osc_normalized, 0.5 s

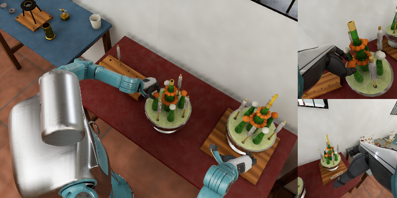R 574 -236 552, 17 55 -82, 96 -29 0, 96, tips 15 -12 123, 21 106 124, 4 106 125. L 459 241 299, 25 -21 -94, -76 -65 -5, 11, tips 21 -28 124, 21 -68 126, 5 -40 64. Camera 165 -466 1533, 18 48 -86, 94 -33 1

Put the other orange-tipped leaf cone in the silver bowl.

[0.000, 0.000, 0.000, 0.000, 0.000, 0.000, -1.00, 0.000, 0.000, 0.000, 0.000, 0.000, 0.000, 0.000, 0.000, 0.000, -0.002, 0.000, -0.069, 0.000, 0.000, 0.000, 1.00, 0.000, 0.000, 0.000, 0.000, 0.000, 0.000, 0.000, 0.000, 0.000]
